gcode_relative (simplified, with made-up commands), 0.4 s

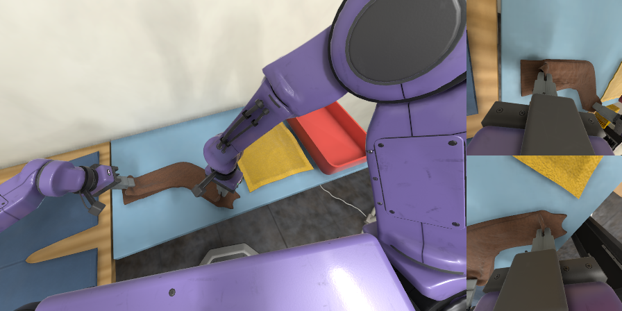R 340 -19 817, -6 6 -100, -67 -74 0, 3. L 415 279 820, 26 -36 -89, 17 -90 41, 4. Base. Head -10 58. Camera 118 -11 1381, 52 -9 -85, -17 -99 0

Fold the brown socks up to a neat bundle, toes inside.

T1 G91 G1 X-8.7 Y-5.9 Z-6.2 A0.0 B0.0 C0.0 S24.2
T2 G91 G1 X-6.1 Y6.7 Z-4.4 A0.0 B-0.1 C0.1 S23.6
